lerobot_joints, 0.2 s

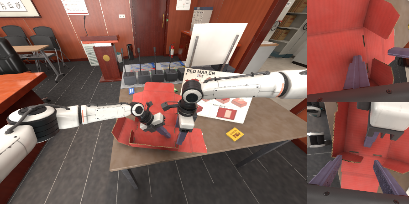R joints 100 38 -111 111 92 -73 -9, 414 -150 89, 0 0 -100, 99 -17 0, 82. L joints 75 15 -102 77 111 -42 38, 447 -110 16, -11 -62 -78, -14 -76 63, 0. Torso joints 373. Base. Head -4 42. Camera 151 -5 549, 74 -5 -67, -7 -100 0
{"right_j1.pos": 99.8, "right_j2.pos": 37.9, "right_j3.pos": -111.4, "right_j4.pos": 110.7, "right_j5.pos": 92.1, "right_j6.pos": -72.8, "right_j7.pos": -9.1, "right_grip.pos": 64, "left_j1.pos": 75.2, "left_j2.pos": 14.6, "left_j3.pos": -102.3, "left_j4.pos": 77.3, "left_j5.pos": 110.6, "left_j6.pos": -42.1, "left_j7.pos": 37.5, "left_grip.pos": 0, "t1.pos": 372.9, "forward.pos": 0.0, "left.pos": 0.0, "turn_left.pos": 0.0, "pan.pos": -4.1, "tilt.pos": 42.3}

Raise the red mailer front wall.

{"right_j1.pos": 99.0, "right_j2.pos": 36.9, "right_j3.pos": -111.7, "right_j4.pos": 106.9, "right_j5.pos": 92.1, "right_j6.pos": -72.1, "right_j7.pos": -11.8, "right_grip.pos": 64, "left_j1.pos": 74.5, "left_j2.pos": 13.8, "left_j3.pos": -103.0, "left_j4.pos": 76.0, "left_j5.pos": 110.2, "left_j6.pos": -42.1, "left_j7.pos": 37.4, "left_grip.pos": 0, "t1.pos": 372.1, "forward.pos": 0.0, "left.pos": 0.0, "turn_left.pos": 0.0, "pan.pos": -4.1, "tilt.pos": 42.3}
